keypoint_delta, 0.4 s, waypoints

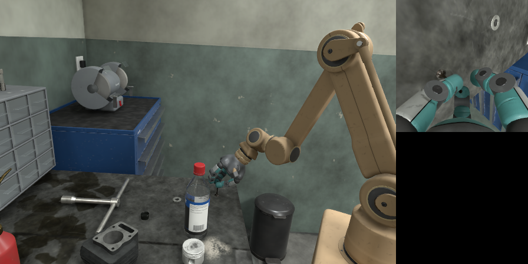R 98 488 893, -61 79 2, -60 -48 64, 12, tips 0 -10 118, 21 12 120, -13 8 120. Camera 550, 2 32 95, 100 -5 0

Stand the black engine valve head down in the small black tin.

R501500502492495504506506489t500504498i499500501m502499498
